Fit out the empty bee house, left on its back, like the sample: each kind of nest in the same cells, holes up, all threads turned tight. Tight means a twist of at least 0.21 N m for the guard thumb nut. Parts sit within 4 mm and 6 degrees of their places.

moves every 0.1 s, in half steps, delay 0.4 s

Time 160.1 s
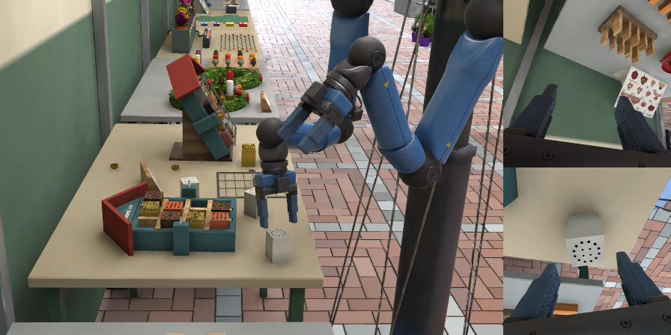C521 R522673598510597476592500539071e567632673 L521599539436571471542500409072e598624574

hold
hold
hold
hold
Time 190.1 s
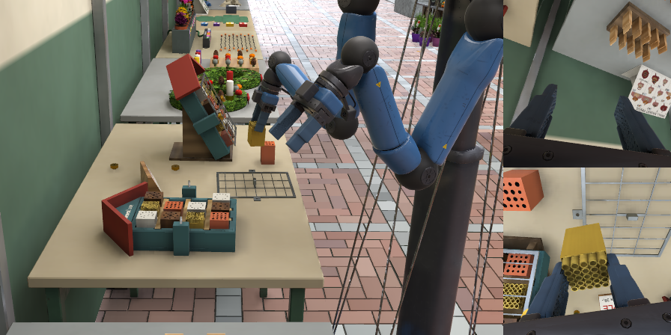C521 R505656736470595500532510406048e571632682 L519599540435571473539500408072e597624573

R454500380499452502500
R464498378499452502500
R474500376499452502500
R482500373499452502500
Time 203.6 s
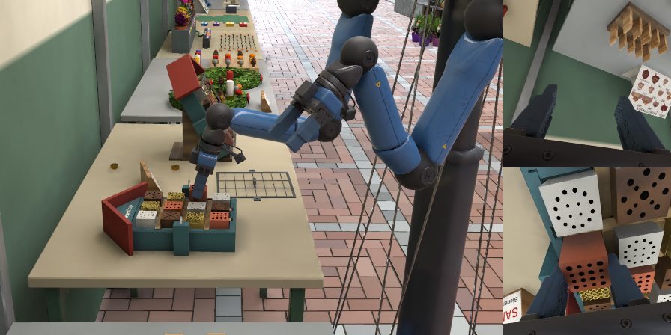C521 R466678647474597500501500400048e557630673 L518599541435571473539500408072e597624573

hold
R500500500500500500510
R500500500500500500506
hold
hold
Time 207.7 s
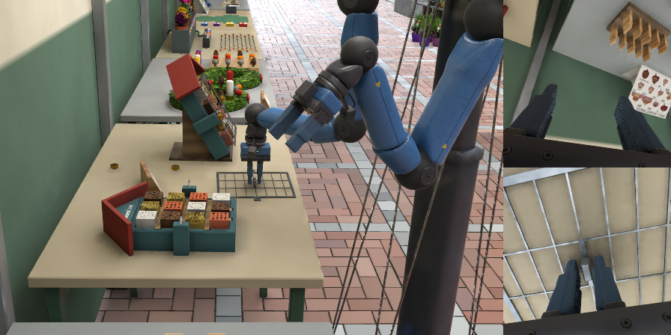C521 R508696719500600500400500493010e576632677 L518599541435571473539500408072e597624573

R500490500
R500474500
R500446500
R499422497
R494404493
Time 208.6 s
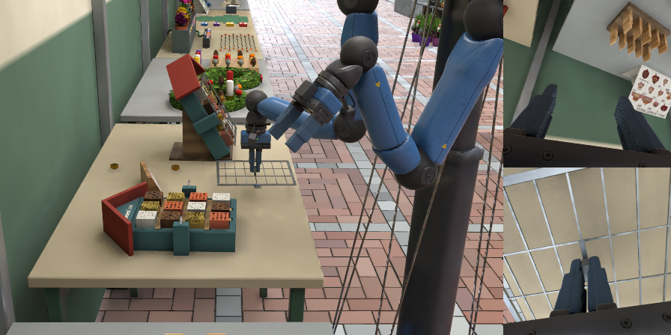C521 R507680719500600501400500493010e575632678 L518599541435571473539500408072e597624573

R422490416
R421498408499502502500
R423498405
R428498403497502501500
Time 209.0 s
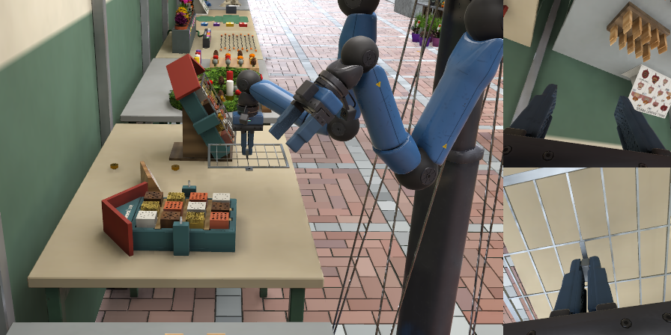C521 R499667710500600501400500494010e570632680 L519599541435571473539500408072e597624573

R434500399
R441500394499502502500
R447498390
R455498387499502502500
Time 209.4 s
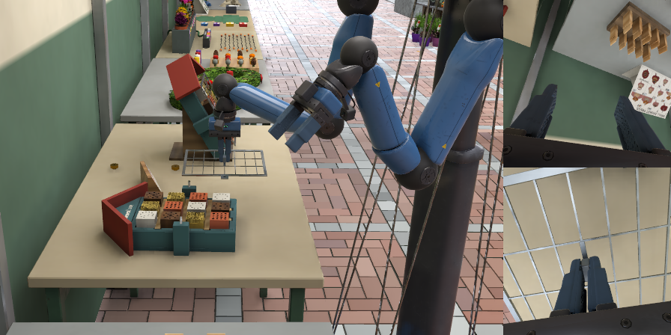C521 R480667686500600501400500496010e556630680 L518599541435571473539500408072e597624573

R463498384
R466498383498502499500
R469498386
R475500402
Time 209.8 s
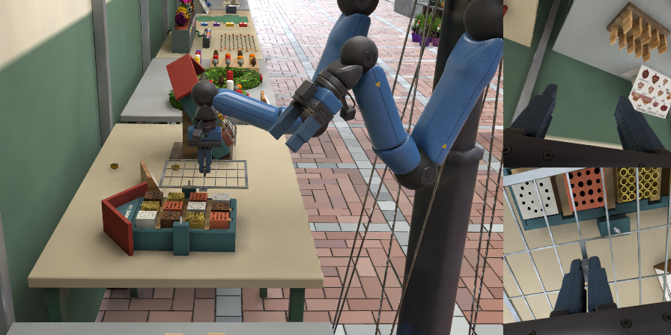C521 R468667662500600501400500497010e545627674 L518599541435571473539500408072e597624573

R480500420499502502500
R487502448
R494506475
R499504493
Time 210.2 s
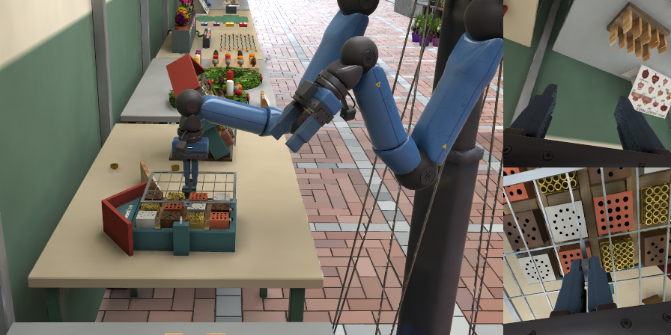C521 R461667638501600501400501498010e535622665 L518599541435571473539500408072e597624573

hold
hold
hold
R502504501
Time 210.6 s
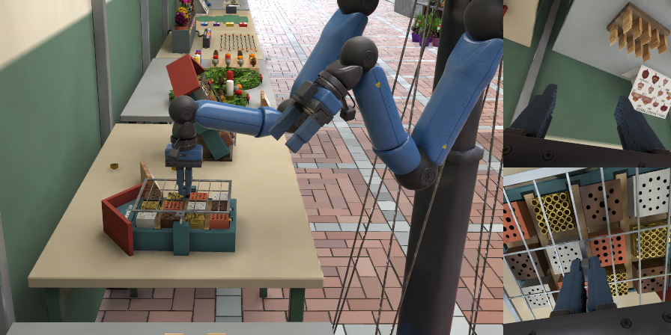C521 R460668631500600501400500499010e533620661 L518599541435571473539500408072e597624573

R502512501500498500500
R502518501
R502520501
R502520501
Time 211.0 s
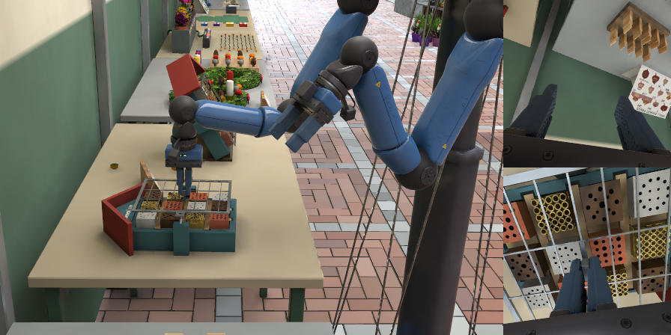C521 R460668631500600500400500499009e533620661 L518599541435571473539500408072e597624573

R502518501
R500510500
hold
hold
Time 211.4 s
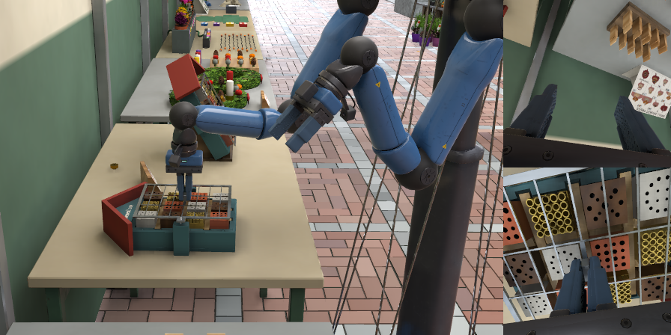C521 R460673631500600501400500498010e533621661 L518599541435571473539500408072e597624573

hold
R500504500500500500517
hold
hold
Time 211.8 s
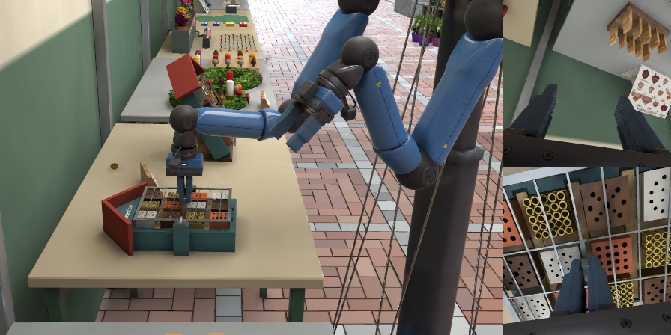C521 R460674631500600500400500498010e533621662 L519599541435571473539500408072e597624573

hold
hold
hold
R502496501
R501486503
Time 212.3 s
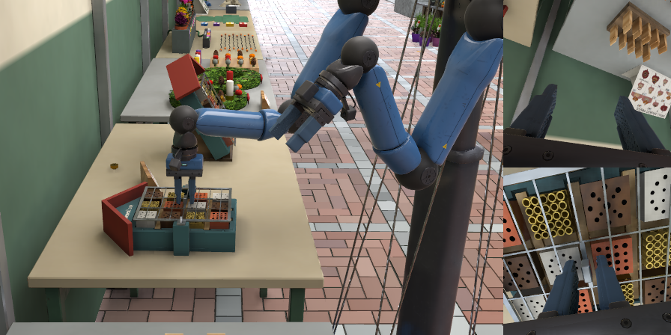C521 R460675631500600500400500498027e533621662 L519599541435571473539500408072e597624573

R497474505500500500514
R491458514502494501500
R486448531504488502500
R471452562505478504500
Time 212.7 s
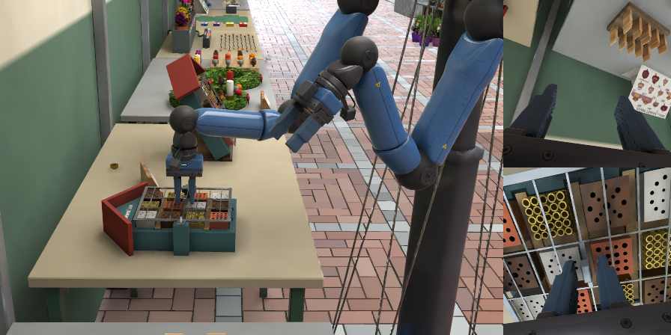C521 R460674631500600500400500498027e533621662 L519599541435571473539500408072e597624573

R461464590508468506500
R453474606510460507500
R448478613512458508500
R445478614512458508500
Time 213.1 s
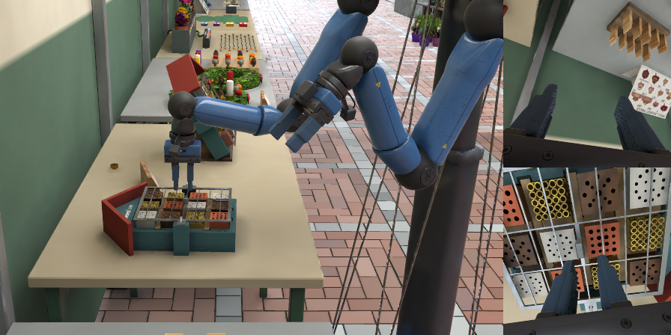C521 R456664639498600503401498488040e531620664 L518599540435571473539500408072e597624573

R448478613512456508500
R448480613512456508500
R446478612511458510500
R448478613511458510500
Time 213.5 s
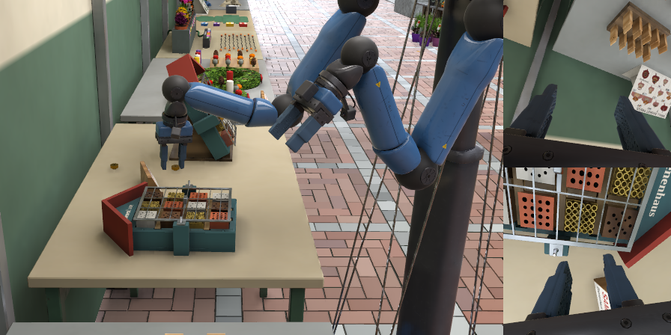C521 R446659660492599508408495462041e528619669 L519599541435571473538500408072e597624573

R448478613512456508500
R446478612512456508500
R447478610511458510500
R454482595510462507500
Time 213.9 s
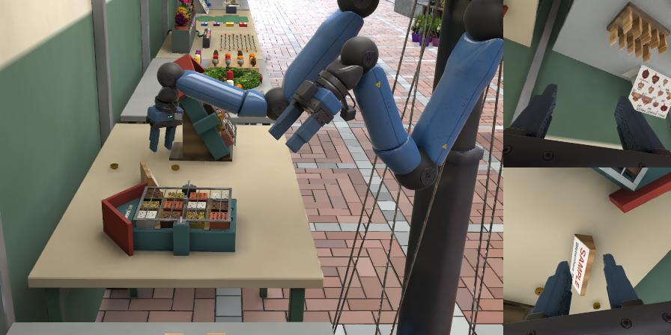C521 R433654689481597512428495430041e522616680 L519599541435571473538500408072e597624573

R463484580510468507500
R475488554506478505500
R485492533503486503500
R491494514
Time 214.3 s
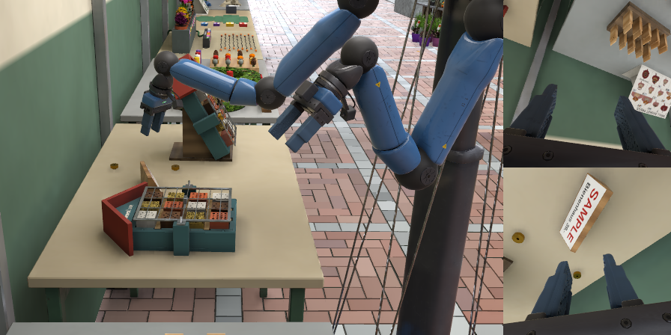C521 R423650710473595512451497413041e517611688 L518599541435571473538500408072e597624573

R499498502
hold
hold
R500500500
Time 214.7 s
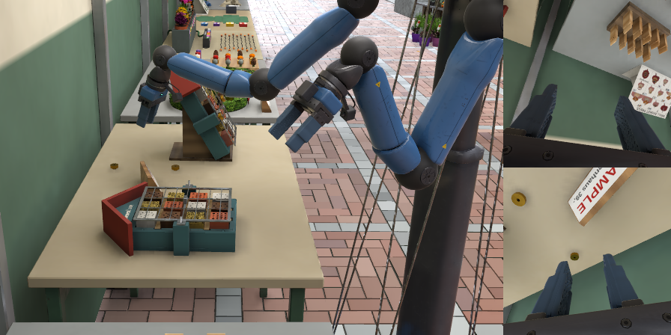C521 R418648721468594511465499406041e513607694 L518599541435571473538500408072e597624573

hold
B501496500
B504486500
B508472500
R493508506501500498500 B511459499
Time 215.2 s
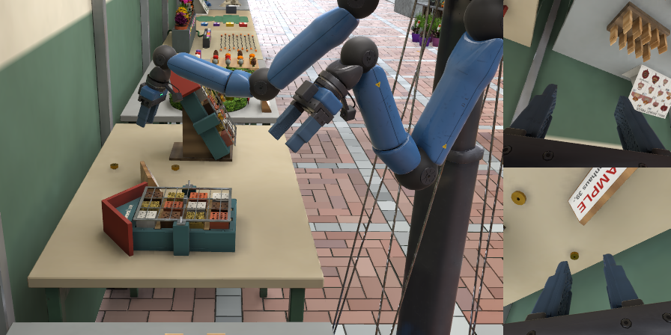C521 R418648721468594511465499406041e513607695 L518599541435571473539500408072e597624573

B513451499
B513449499
B512454499
B510464500
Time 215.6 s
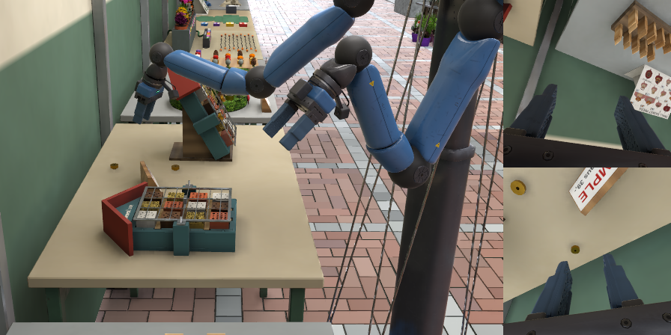C521 R411646728467594512465500406041e504606702 L512599547434571473538501408072e589624581

B506477500
B502492500
R511486490
hold
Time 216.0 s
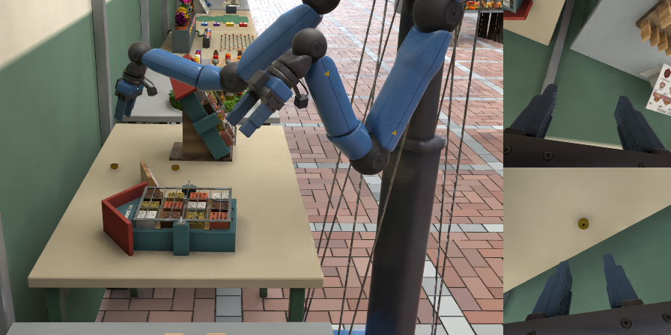C521 R392650746469594511465500406041e488606717 L492599565435571472538499408072e573624596

hold
hold
hold
hold
